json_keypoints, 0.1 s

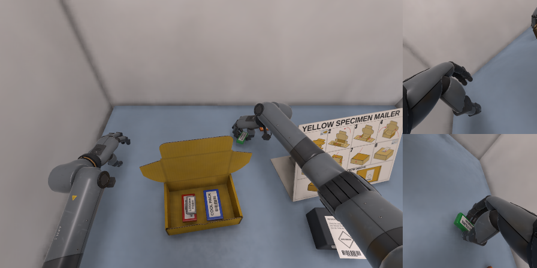R 677 -185 822, 7 -5 -100, 51 86 -1, 27, tips 16 25 123, 25 68 124, 6 69 124, -14 66 120. L 527 289 913, 42 -8 -90, -89 15 -43, 60, tips 17 -8 124, 27 -85 125, 6 -85 125, -16 -85 121. Base. Head 0 50. Camera 127 0 1493, 64 0 -77, 0 -100 0
{"right": {"points": [668.4, -179.3, 941.1, 665.0, -205.5, 821.7, 688.9, -165.0, 821.4], "thumb": [15.9, 24.9, 123.4], "index": [25.4, 67.7, 124.5], "middle": [5.6, 69.1, 124.4], "ring": [-14.3, 65.5, 120.1]}, "left": {"points": [476.7, 298.3, 1021.9, 491.2, 295.2, 896.2, 562.9, 283.1, 930.4], "thumb": [16.8, -8.1, 123.5], "index": [27.0, -84.7, 124.6], "middle": [5.6, -85.1, 124.6], "ring": [-16.0, -85.1, 121.2]}, "base": [0.0, 0.0, 0.000], "head": [0.001, 0.872]}

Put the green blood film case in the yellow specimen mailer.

{"right": {"points": [668.5, -180.3, 965.4, 668.8, -200.2, 846.0, 685.3, -172.3, 845.8], "thumb": [17.8, 40.0, 119.9], "index": [24.5, 58.9, 122.8], "middle": [5.6, 64.0, 123.0], "ring": [-14.4, 65.3, 120.0]}, "left": {"points": [476.7, 298.2, 1021.9, 491.1, 295.1, 896.2, 562.8, 283.0, 930.5], "thumb": [16.7, -7.9, 123.6], "index": [27.2, -84.9, 124.7], "middle": [5.6, -85.3, 124.6], "ring": [-16.0, -84.6, 121.2]}}
